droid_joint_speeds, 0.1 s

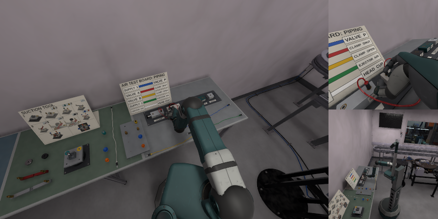R joints -31 81 93 -63 66, 587 356 945, 29 81 -51, 96 -28 8, 12, tips 18 28 107, 18 66 107, 6 43 74. Torso joints 876. Base. Head 18 55. Camera 8 196 1817, 55 18 -82, 31 -95 0

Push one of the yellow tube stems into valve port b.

[0.22, -0.16, 0.38, -0.10, -0.71, 0.87, 0.000, 0.000, 0.000, 0.000, 0.000, 0.000, 0.000, 0.000, 0.000, 0.000, 0.000, 0.000, 0.00, 0.00, 0.00]
